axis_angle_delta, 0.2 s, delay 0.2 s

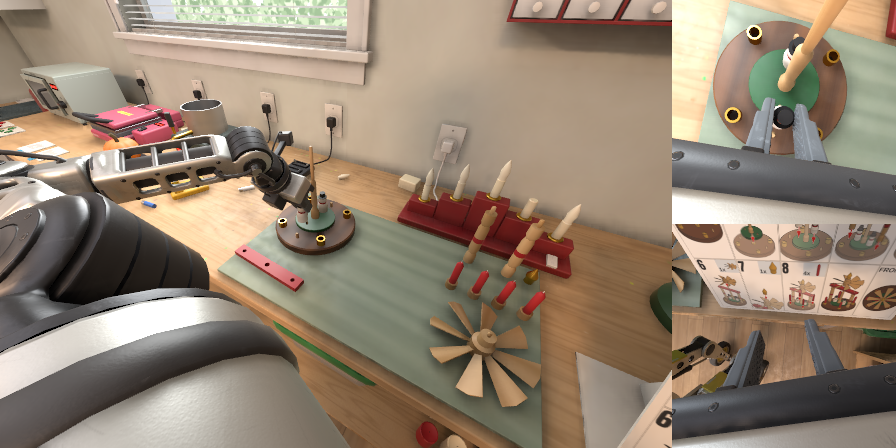R 367 -335 1095, 41 28 -87, 57 -82 0, 44. L 353 476 974, 52 17 -84, 31 -95 0, 20. Base. Head 49 41. Camera 96 64 1328, 50 57 -65, 75 -66 0

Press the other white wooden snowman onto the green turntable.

right position: 0.0 0.0 0.0
left position: 1.4 0.5 -1.1; rotation: -0.11 -0.97 0.23 0.2; gripper: 0.0
base: 0.0 0.0 0.0
head: -0.1 0.0
